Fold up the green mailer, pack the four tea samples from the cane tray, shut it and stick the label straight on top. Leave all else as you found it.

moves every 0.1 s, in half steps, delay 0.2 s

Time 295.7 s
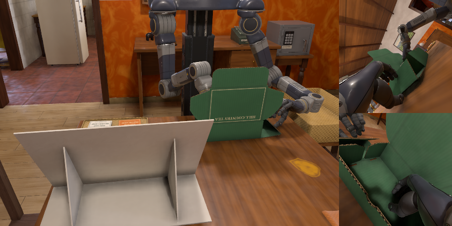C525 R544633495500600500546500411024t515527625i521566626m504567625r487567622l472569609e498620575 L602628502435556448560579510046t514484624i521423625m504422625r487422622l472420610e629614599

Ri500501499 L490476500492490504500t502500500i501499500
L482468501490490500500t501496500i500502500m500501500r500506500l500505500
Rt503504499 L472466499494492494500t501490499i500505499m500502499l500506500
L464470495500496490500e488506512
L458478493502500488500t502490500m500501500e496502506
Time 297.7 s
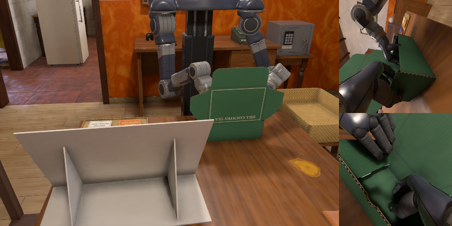C525 R544633495500600500546500411024t515527624i521566626m504566625r487567622l472569609e498621575 L579622497489573432594529516034t514478624i521430625m504429625r488432622l472431610e626616602

L502518496498498488500t503490498i500506498m500504499r500503500l500503500
L502516496498500492500t503489498i500506498m500503499
L504516496498500494500t503490498i500505499m500503500
L504516496500500494500t503494499i500503500m500501500l500501500
Ri499500499 L504516494500500494500t503498500i500501500m500499500
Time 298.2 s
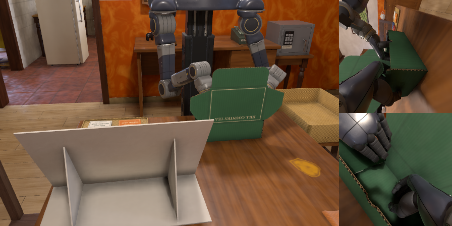C525 R544633495500600500546500411024t515528624i522566625m504566625r487567622l472569609e498621575 L580625496499570429597518516022t514471623i520435624m504434624r488436622l472433610e624617604

L506516494500500494500t503501501i500501501m500498501
Rt502502500i499500500 L506516494t502503501i500500501
R500522500 L508514494502498496500t500503501m500499501
Li501502499m500499500
Lt499503501i501500500m500498500r500494500l500494500
